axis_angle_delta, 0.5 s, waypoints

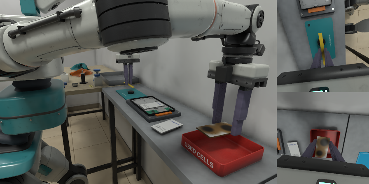R 533 -408 892, 0 0 -100, -6 -100 0, 53. L 478 213 883, 1 -1 -100, -100 -2 -1, 13. Base. Camera 160 -687 1100, 37 89 -28, 92 -39 0

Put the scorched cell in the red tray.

right position: 0.1 -1.2 -1.3; rotation: -0.80 0.11 -0.60 0.3; gripper: 4.8
left position: 0.0 0.0 0.0; rotation: 0.70 0.63 0.33 0.7; gripper: 0.1
base: 0.0 0.0 0.0
